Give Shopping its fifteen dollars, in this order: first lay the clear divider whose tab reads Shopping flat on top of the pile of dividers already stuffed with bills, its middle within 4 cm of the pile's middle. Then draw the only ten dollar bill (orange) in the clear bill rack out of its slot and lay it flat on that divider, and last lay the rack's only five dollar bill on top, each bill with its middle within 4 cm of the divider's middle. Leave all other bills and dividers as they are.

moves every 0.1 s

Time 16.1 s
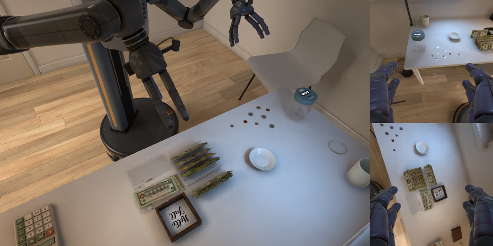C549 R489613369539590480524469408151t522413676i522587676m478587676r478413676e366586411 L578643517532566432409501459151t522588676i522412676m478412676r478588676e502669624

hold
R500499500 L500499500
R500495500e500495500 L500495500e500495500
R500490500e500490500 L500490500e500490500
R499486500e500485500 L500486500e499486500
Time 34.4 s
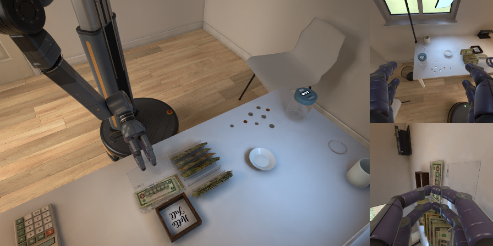C549 R466690364544549425474587542000t522493675i522507675m478508675r478493675e394561396 L578578517532566432409501459151t522588676i522412676m478412676r478588676e502604624

R513505471502500501500
R508509481
R504510489501500501500
R501511497
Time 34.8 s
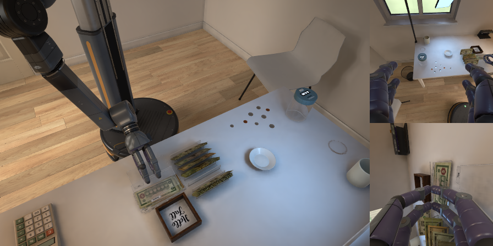C549 R470694355543552426474586544000t522493675i522507675m478508675r478493675e394564396 L578578516532566432409501459151t522588676i522412676m478412676r478588676e502604624

R500509500
R499507502
R499504500
hold
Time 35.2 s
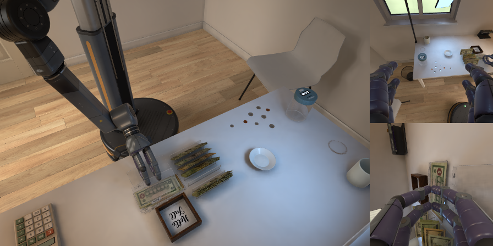C549 R470697354543552426473586544000t522493675i522507675m478508675r478493675e394567397 L578578517532566432409501459151t522588676i522412676m478412676r478588676e502604624

hold
R500500501
Ri500489495
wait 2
R500500500502500501500t500504498i500494498m500494497r500507497
R500500499505500502500t500499500i500499500m500499500r500501500
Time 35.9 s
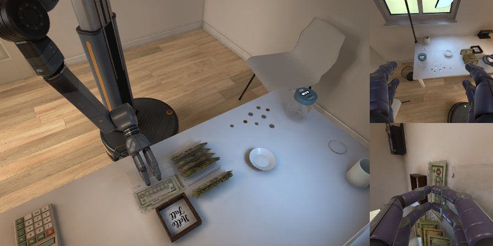C549 R470697355543554427473584546000t522492675i522508675m478508675r478493676e394567397 L578578517532566432409501459151t522588676i522412676m478412676r478588676e502604624

R501499498509500505500t500498500i500501500m500501500r500499500
R501499498512500507500t500498500i500503500m500502500r500497500
R502500497516500509500t500497500i500504500m500503500r500496500
R502500496519500511500t500492500i500509500m500508500r500490500
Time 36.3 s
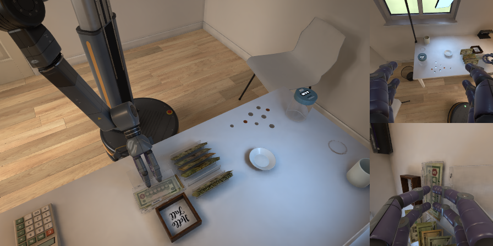C549 R470698354535572440464570562003t522488675i522511675m478511675r478489676e396558395 L578578517532566432409501459151t522588676i522412676m478412676r478588676e502604624

R502499497519500511500t500489500i500511500m500512500r500488500
R501500498517500510500i500510500
R502501498515500509500t500495501i500506501
R502500497513500507500
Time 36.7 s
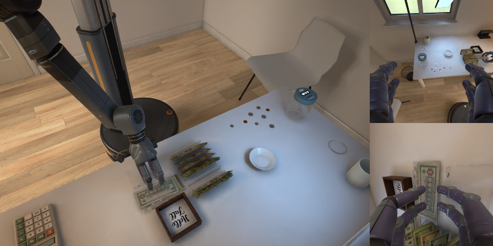C549 R471699353524588460455547576024t522478676i522522676m478522675r478478676e398550393 L578578517532566432409501459151t522588676i522412676m478412676r478588676e502604624

R501500498511500506500r500499500
R500501498510500506500
R501501498510500507500
R501500498510501507500
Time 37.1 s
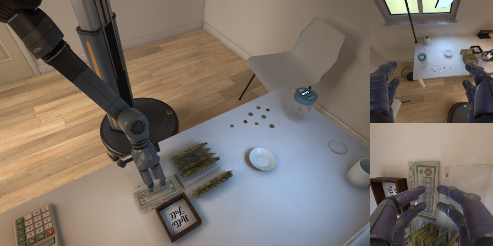C549 R471699353517595474452531582025t522478676i522522676m478522675r478478676e398550393 L578578517532566432409501459151t522588676i522412676m478412676r478588676e502604624

R500500499510501507500
R500500499510500507500
R503494499511500508500
R507486500512500508500t500503500i500497500m500499501r500502500
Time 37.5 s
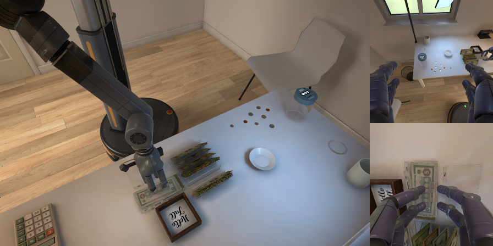C549 R472698353507599490450512586025t522478676i522522676m478522675r478478676e399554393 L578578516532566432409501459151t522588676i522412676m478412676r478588676e502604624

R514478505512500507500t500506500i500495500m500496501r500505500
R520472508510500506500i500495500
R528474510508500506500t500505500i500494500m500494500r500505500
R535480512507500505500t500502499i500497499m500496499r500502499
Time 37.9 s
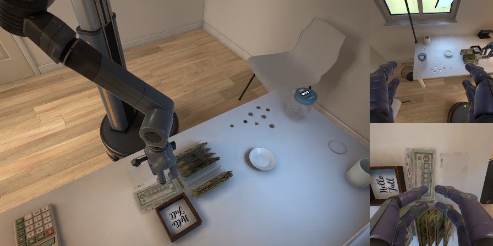C549 R481687357499600504449496586012t522485676i522516676m478517676r478483676e402558394 L578578517532566432409501459151t522588676i522412676m478412676r478588676e502604624

R542489515507500505500t500506498i500492497m500492497r500507497
R546496516506500504500t500501499i500498499m500498499r500501499
R548501518505500504500t500504499i500494498m500494498r500506499e535542511
R548502518504500504500t500506498i500491497m500490497r500509497
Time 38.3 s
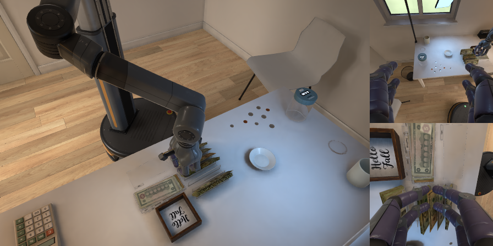C549 R501686364493599513450485585003t522488674i522511674m478512674r478488674e412576397 L578578516532566432409501459151t522588676i522412676m478412676r478588676e502604624

R544501517504500503500t500508497i500488495m500488495r500512495
R535502514503500502500t500496502i500506503m500505503r500496503
R524501509502500501500t500494502m500507503r500494503
R515501506501500501500i500507503
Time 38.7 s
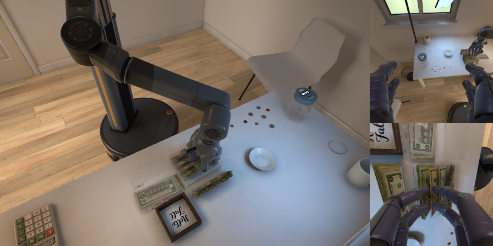C549 R515686370490598518450479584007t522486675i522513676m478513676r478487675e428586403 L578578517532566432409501459151t522588676i522412676m478412676r478588676e502604624

R507500502
R502500501
hold
hold
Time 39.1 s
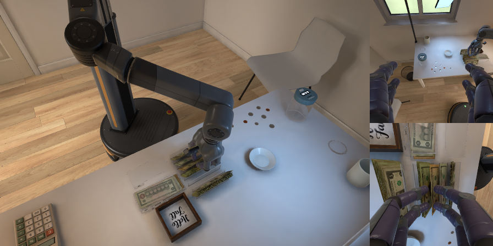C549 R516686371489598518450479584009t522485676i522514676m478514676r478486676e430587403 L578578517532566432409501459151t522588676i522412676m478412676r478588676e502604624

R500503500
R500506500500499500500
R500510501
R499513502500498500500
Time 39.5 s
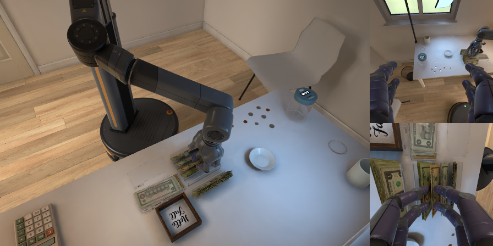C549 R516690371489598518449479584009t522485676i522514676m478514676r478486676e431588404 L578578517532566432409501459151t522588676i522412676m478412676r478588676e502604624

R499512504
R498510504
R497508504
R497506504
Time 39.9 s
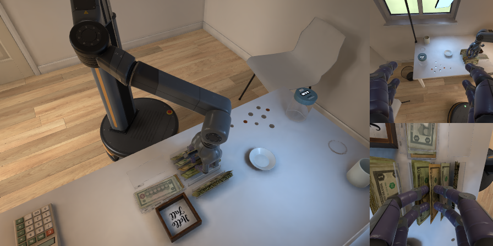C549 R515694372489598518448479583009t522485676i522514676m478514676r478486676e432590405 L578578517532566432409501459151t522588676i522412676m478412676r478588676e502604624

R498503503
R499502502
hold
hold
Rt500504500i500495500m500495500r500504500
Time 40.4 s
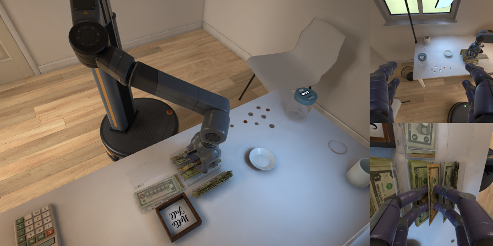C549 R514695373489598518448479583009t522485676i522514676m478514676r478486676e431590405 L578578517532566432409501459151t522588676i522412676m478412676r478588676e502604624

R499499501
Rt500504500i500495500m500495500r500504500
Rt500504500i500495500m500495500r500504500
Rt500504500i500495500m500495500r500504500
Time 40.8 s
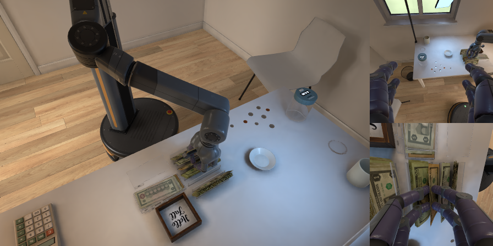C549 R514695373489598518448479583000t522490676i522509676m478509676r478490676e430590405 L578578517532566432409501459151t522588676i522412676m478412676r478588676e502604624

Rt500504500i500494500m500494500r500505500
Rt500505500i500493499m500493499r500506500
Rt500507499r500507499
Rt500505498i500493497m500493497r500506497
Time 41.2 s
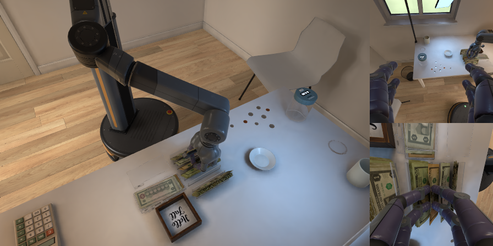C549 R514695373489598518448479583000t522491678i522508678m478508678r478490678e430590405 L578578517532566432409501459151t522588676i522412676m478412676r478588676e502604624

Rt500508496i500487495m500487495r500511495
hold
R500499501
R499498501
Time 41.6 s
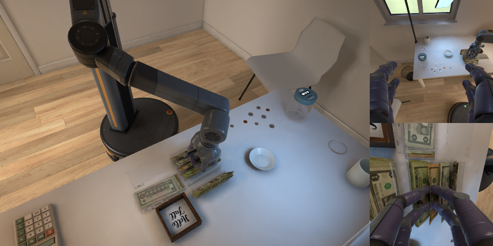C549 R514694374489598518448479583000t522491677i522507678m478508678r478490677e430590405 L578578517532566432409501459151t522588676i522412676m478412676r478588676e502604624

R499497501
R500497500
hold
hold
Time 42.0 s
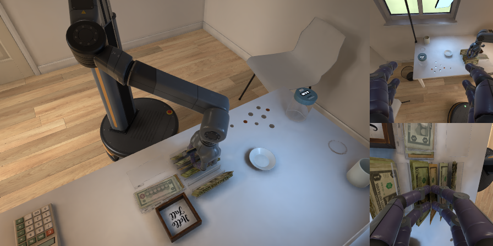C549 R514693374489598518448479583000t522491677i522507678m478508679r478490677e430589405 L578578517532566432409501459151t522588676i522412676m478412676r478588676e502604624

hold
hold
hold
R499498500
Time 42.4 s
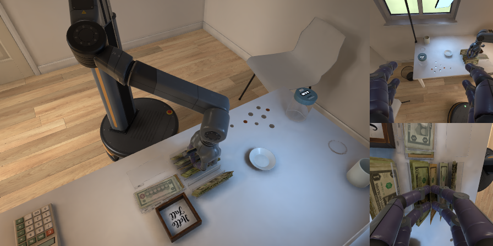C549 R514693374489598518448479583000t522491677i522507678m478508678r478491677e430589405 L578578517532566432409501459151t522588676i522412676m478412676r478588676e502604624

R499497500
R500493500
R501488500
R501482500499500499500
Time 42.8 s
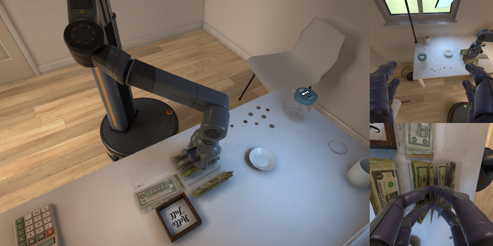C549 R514691374489598517448480583000t522491677i522507678m478508679r478491677e428588404 L578578517532566432409501459151t522588676i522412676m478412676r478588676e502604624

R500476499497500498500
R499472498494500496500
R496472497491500494500
R490476495487501492500
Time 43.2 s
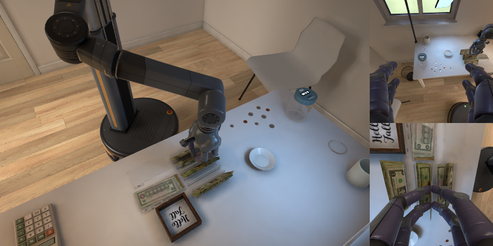C549 R514681373494599510448488584000t522491677i522507678m478508679r478491677e419580399 L578578516532566432409501459151t522588676i522412676m478412676r478588676e502604624

R484482491484501491500
R476491488482500489500
R471497485481500488500
R470501485482500489500
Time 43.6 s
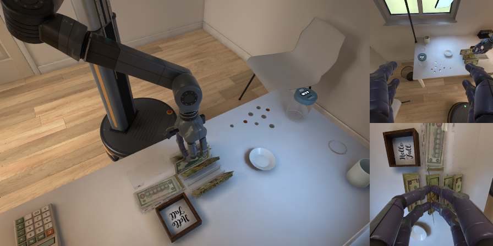C549 R505674366511598481449522583000t522492677i522508678m478508679r478491677e403559394 L578578517532566432409501459151t522588676i522412676m478412676r478588676e502604624

R472502486484500489500
R474503487485500490500
R475504488486501491500
R476505488486501491500
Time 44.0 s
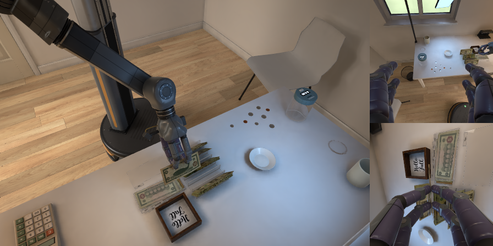C549 R494675360524588459455548575000t522492676i522508678m478508679r478491677e400543393 L578578517532566432409501459151t522588676i522412676m478412676r478588676e502604624

R476506487486500491500
R475509487486500491500
R474513488486500491500
R474519489485500491500
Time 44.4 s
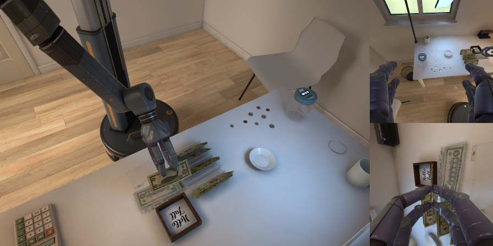C549 R483678354534574442463568564000t522492676i522508679m478508679r478492677e398542393 L578578517532566432409501459151t522588676i522412676m478412676r478588676e502604624

R476523490485500491500
R480522492488500492500
R484518494491500494500
R489512497494500496500
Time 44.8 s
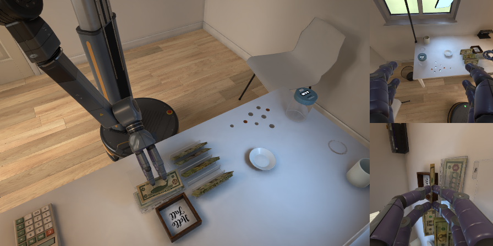C549 R474687350541558430471582550000t522493676i522508679m478508679r478492677e397555394 L578578516532566432409501459151t522588676i522412676m478412676r478588676e502604624

R494506499496500498500
R497502499
hold
hold
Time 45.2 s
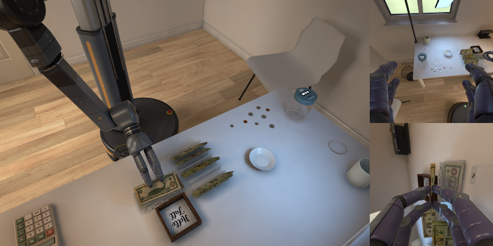C549 R473689349542555428472584547000t522493676i522508679m478508679r478491677e396557395 L578578517532566432409501459151t522588676i522412676m478412676r478588676e502604624

hold
hold
hold
hold
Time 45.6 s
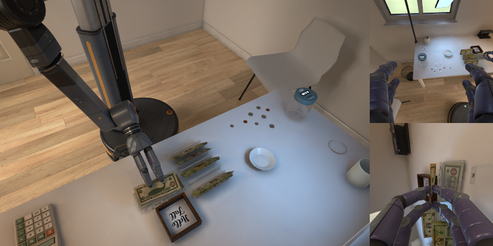C549 R473689349542555428472584547000t522493676i522508679m478508679r478491677e396557395 L578578517532566432409501459151t522588676i522412676m478412676r478588676e502604624

hold
hold
R501503500
R501507499
R501511499
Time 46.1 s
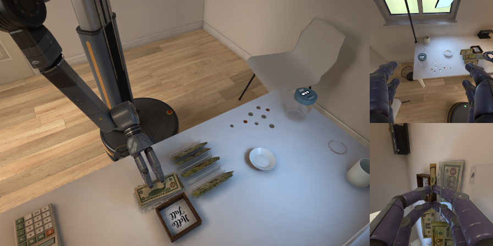C549 R473690349542555428472584547000t522493676i522508679m478508679r478491677e396559395 L578578517532566432409501459151t522588676i522412676m478412676r478588676e502604624

R500513500
R499514503
R497512505
R496510507501499500500
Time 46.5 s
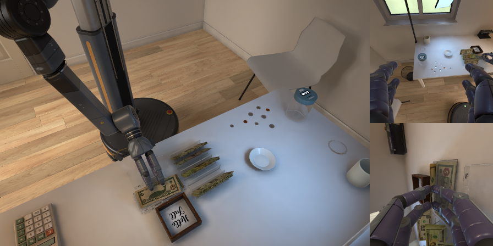C549 R473695350542555428472584547000t522493676i522508679m478508679r478491677e396565396 L578578516532566432409501459151t522588676i522412676m478412676r478588676e502604624

R496509506503499502500
R498506503508500505500t500503498i500492495m500492495r500506497
R500503500514500509500t500497499i500501496m500501496r500499498
R501500497519500511500t500492500i500506497m500507497r500494499
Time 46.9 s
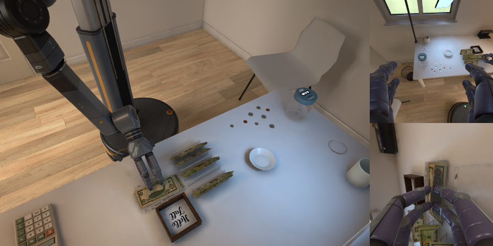C549 R471699351538566435466575556000t522492676i522509678m478509678r478491676e396561395 L578578517532566432409501459151t522588676i522412676m478412676r478588676e502604624

R502499497521500512500t500492500i500507498m500507498r500493500
R502498498518500511500r500493500
R501498499514500508500r500497500
R501499499512500507500
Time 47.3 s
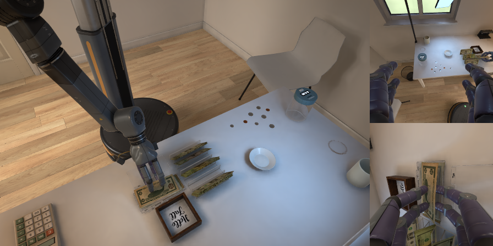C549 R472700351527585455456552573012t522484676i522516676m478516676r478484675e398553394 L578578517532566432409501459151t522588676i522412676m478412676r478588676e502604624

R501500497511500507500
R501501498511501507500
R501501498510501507500
R500501499510500507500
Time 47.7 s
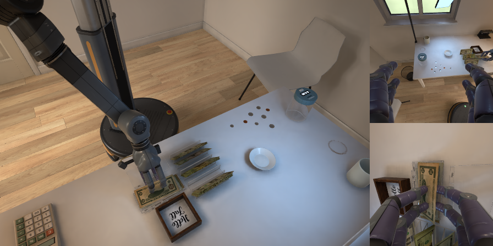C549 R472700351518594470453535581013t522484676i522516676m478516676r478484676e398553393 L578578517532566432409501459151t522588676i522412676m478412676r478588676e502604624

R500501498511500507500m500499500
R500501499512500508500t500497500i500503500m500502500r500497500
R501502500513500509500
R501502500513500508500t500494500i500506500m500507500r500494500
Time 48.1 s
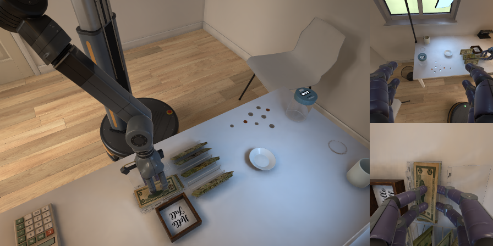C549 R472701350508599487449516585017t522482676i522518676m478517676r478482676e400557394 L578578517532566432409501459151t522588676i522412676m478412676r478588676e502604624

R500502502509500505500
R499501503504500503500
R498500503
R498499502
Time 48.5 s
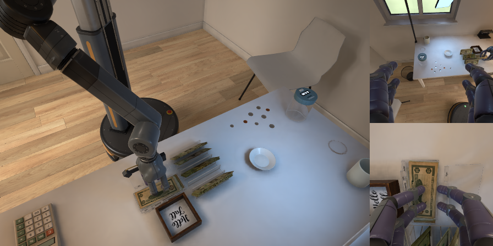C549 R472702352503600495449506586025t522477676i522522676m478523676r478478676e402560394 L578578516532566432409501459151t522588676i522412676m478412676r478588676e502604624

hold
R499500501
hold
hold
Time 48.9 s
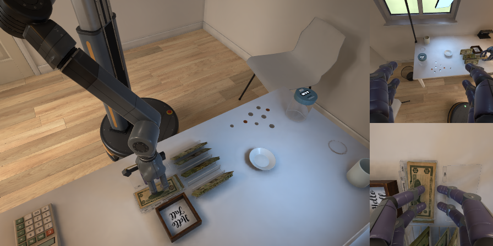C549 R471702352503600495449506586026t522477676i522522676m478523676r478478676e402560394 L578578516532566432409501459151t522588676i522412676m478412676r478588676e502604624

hold
hold
R500497500
R501494500
R503488501501500501500
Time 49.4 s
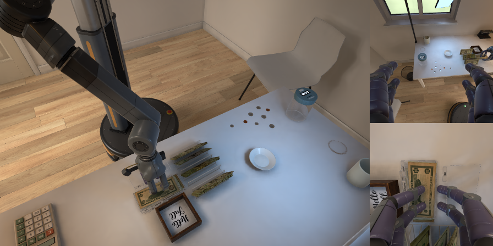C549 R471700352503600495449506586026t522477676i522522676m478523676r478478676e401559394 L578578516532566432409501459151t522588676i522412676m478412676r478588676e502604624

R507482504503500502500t500503500i500497500m500497500r500503500
R514476508504500503500t500504500i500496500m500496500r500504500
R521472511506499504500t500504500i500496500m500496500r500504500
R528475515507499504500t500504500i500496500m500496500r500504500
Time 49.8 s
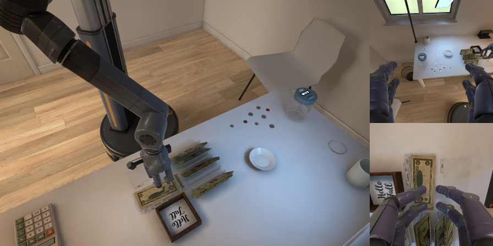C549 R477691355499600501448499586019t522481676i522519676m478520676r478481676e402556393 L578578517532566432409501459151t522588676i522412676m478412676r478588676e502604624

R534482519507499504500t500504500i500496500m500496500r500504500
R539491521506499504500t500501500i500499500m500499500r500501500
R542497522506500504500t500503499i500495498m500495498r500505498e526533505
R543502525506500504500t500501500i500498500m500498500r500501500
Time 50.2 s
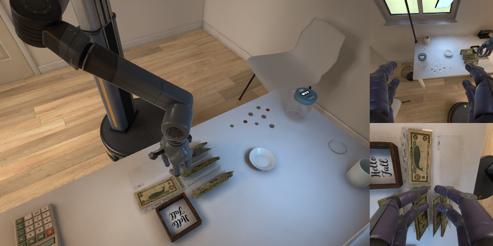C549 R493686365494599510448488585012t522484675i522516675m478516675r478484675e410567395 L578578517532566432409501459151t522588676i522412676m478412676r478588676e502604624

R544502524505500503500t500502499i500497499m500497499r500503499
R538503522504500503500t500502499i500496499m500496499r500504499
R530501517503500502500t500500501i500501501m500500501r500500501
R520501511t500501500i500499500m500499500r500501500
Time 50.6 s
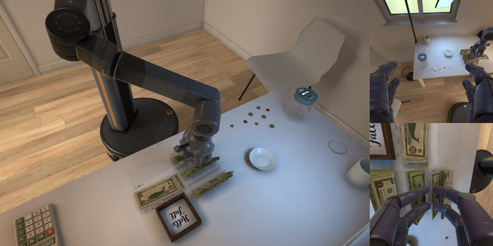C549 R509687374489598517449480583006t522487675i522512674m478513675r478488675e423579399 L578578517532566432409501459151t522588676i522412676m478412676r478588676e502604624

R511501506501500500500t500502499i500497499m500497499r500503499
R504500503t500499501i500502501m500501501r500498501
R501500501500500500500t500498501
hold
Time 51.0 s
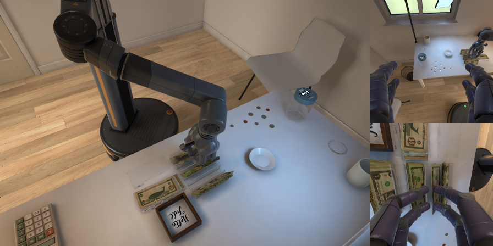C549 R512687376489598518449479583008t522486676i522513675m478513676r478487676e426581400 L578578517532566432409501459151t522588676i522412676m478412676r478588676e502604624

hold
R500502500
R499506501
R498510502500501500500
